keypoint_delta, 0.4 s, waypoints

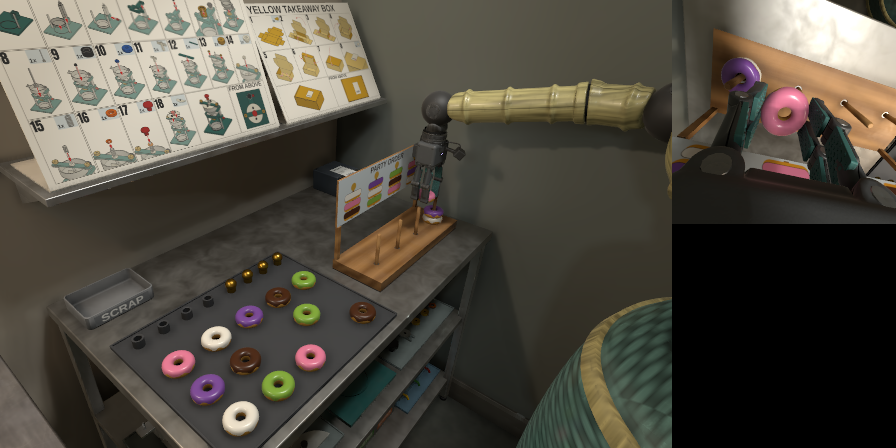R 267 496 1076, -1 100 -1, -63 -1 -78, 49. Base. Camera 647, 2 49 87, 100 -4 0

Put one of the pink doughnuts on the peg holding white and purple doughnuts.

R547499554497500499503501506 B500500500
